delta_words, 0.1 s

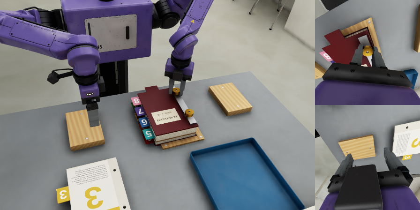R -168 590 598, 0 100 0, 32 0 -95, 94. L 108 644 780, -1 100 0, 98 1 -21, 29. Base. Camera 726, 4 68 73, 100 -6 0

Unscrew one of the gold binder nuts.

R right 0 tipaway 0 L right 1 up 1 away 1 ccw 38 close 29
